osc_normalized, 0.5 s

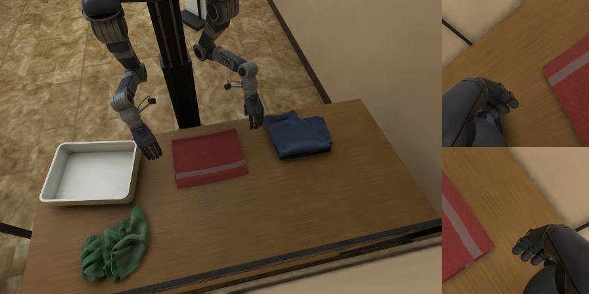R 377 -192 193, 0 0 -100, 94 34 0, 71, tips 15 4 124, 21 90 125, 4 89 125, -12 90 121, -27 90 109. L 336 268 162, 0 0 -100, -100 0 0, 71, tips 15 -4 124, 21 -89 126, 3 -90 125, -12 -90 122, -27 -92 108. Base. Camera 959 -44 1079, -49 13 -86, 28 96 -1

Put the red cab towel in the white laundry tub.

[0.001, -0.002, -0.001, 0.000, 0.000, 0.000, -0.49, 0.000, 0.000, 0.000, 0.000, 0.000, 0.000, 0.000, 0.000, 0.000, 0.000, 0.000, 0.000, 0.000, 0.000, 0.000, 0.001, -0.002, 0.000, 0.000, 0.000, 0.000, -0.47, 0.000, 0.000, 0.000, 0.000, 0.000, 0.000, 0.000, 0.000, 0.000, 0.000, 0.000, 0.000, 0.000, 0.000, 0.000, -0.116, -0.456, 0.369]
